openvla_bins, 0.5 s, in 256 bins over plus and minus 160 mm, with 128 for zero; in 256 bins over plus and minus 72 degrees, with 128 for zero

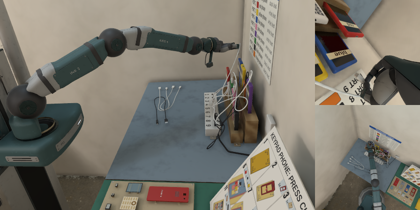R 373 -264 1135, 99 -4 -15, 14 -20 97, 0, tips 17 38 107, 19 51 109, 7 45 63. Base. Camera 606, -11 -88 -46

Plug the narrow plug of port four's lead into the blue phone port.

134 138 132 128 128 128 0 127 120 134 126 134 134 128 129 126 128 128 128
